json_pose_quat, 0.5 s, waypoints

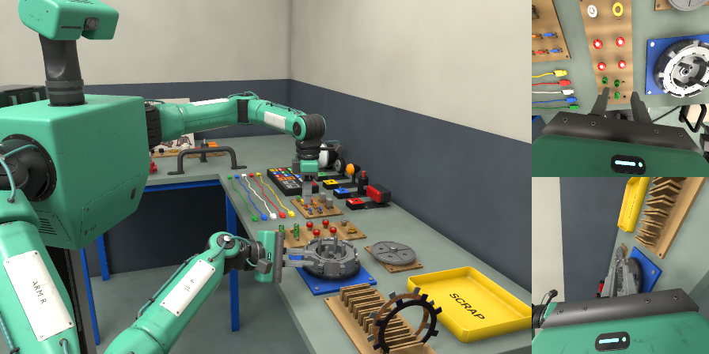R 593 65 103, 82 53 -23, 5 -47 -88, 12. L 542 340 145, 0 0 -100, 27 -96 0, 40. Base. Camera 714 -750 585, -25 91 -33, 97 26 0
{"right": {"position": [0.593, 0.065, 0.103], "rotation": [0.468, -0.754, 0.219, -0.405], "gripper": 0.012}, "left": {"position": [0.542, 0.340, 0.145], "rotation": [0.000, -0.991, -0.137, 0.002], "gripper": 0.040}, "base": [0.000, 0.000, 0.000]}

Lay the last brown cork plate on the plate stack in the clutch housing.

{"right": {"position": [0.640, -0.027, 0.118], "rotation": [0.335, -0.808, 0.014, -0.485]}, "left": {"position": [0.542, 0.341, 0.145], "rotation": [0.000, -0.991, -0.137, 0.001]}}
